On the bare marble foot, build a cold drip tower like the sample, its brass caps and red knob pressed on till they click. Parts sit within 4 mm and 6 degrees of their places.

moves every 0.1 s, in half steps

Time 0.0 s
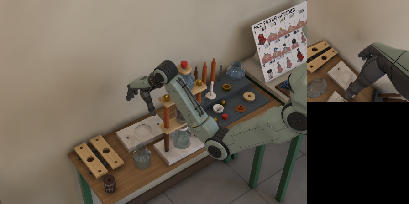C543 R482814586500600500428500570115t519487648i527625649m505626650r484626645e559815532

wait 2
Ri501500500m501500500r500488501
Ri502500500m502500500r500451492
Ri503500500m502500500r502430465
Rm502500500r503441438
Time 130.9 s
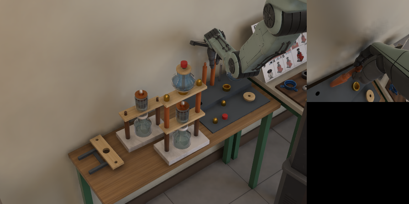C543 R565834679499600500537500593017t520537649i530574650m508574650r487549579e578750570

Rt499500500i500493500m500494500
Rt500505499i500497499m500498499
Rt501513496i499496497m500496497r500500498
Rt502520494i499494497m500494496r500500496
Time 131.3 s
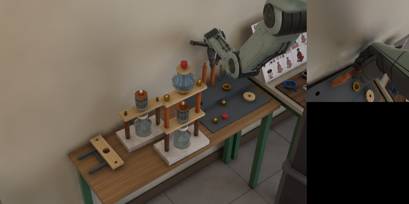C543 R565834679499600500537500593014t520538649i531570650m508571650r487549579e578750570

Rt502519494i499492497m499492496
R500486500r500500497
R500464500i498491497r500500497
R500442493500502500500r500500497
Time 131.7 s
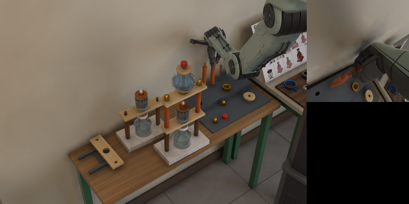C543 R565830679499600500537500593012t520540648i531571650m507571650r487549574e578750568

R501428483r500501497
R500426467500502500500r500501497
R501438446498502499500
R502452428498502499500r500501497
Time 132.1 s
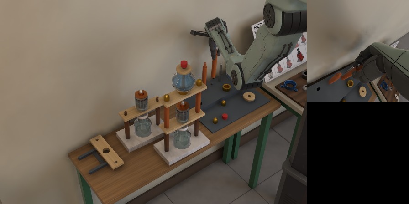C543 R566815672500600501538500592012t520540648i531571650m507571650r487550570e580756558

R499462416498502499500
R495468408498504499500
R483468407i498490497r500501499
R467464412497502500500
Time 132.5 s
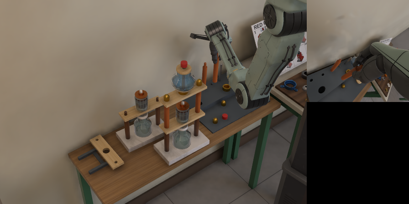C543 R564807652500600501540499591012t520540648i531571650m507571650r487551568e583762541

R448462423497504500500
R434462435
R423462446497504500500
R415462456
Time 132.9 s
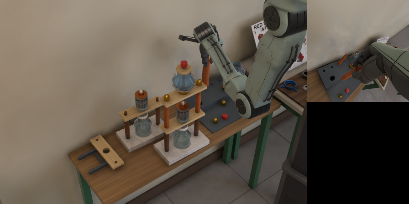C543 R553799638500600501542499591012t520540648i531571650m507571650r487552568e581764534

R413460459497504500500
R413460459
R412460461500502500500
R412460461500504500500
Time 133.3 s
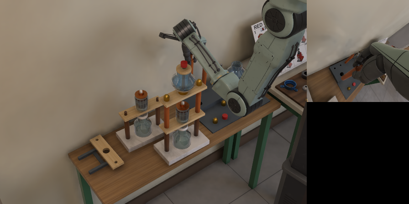C543 R532789628500600501545499589012t520540648i531571650m507571650r487552568e574762536

R412460461
R412462461497502500500
R412466461497502500500
R412474461499502502500
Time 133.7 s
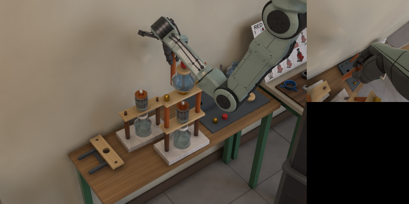C543 R512781619500600500547500588012t520540648i531571650m507571650r487552568e562759540

R421506462499502502500
R436542469499502502500
R462558481499502502500
R483552492
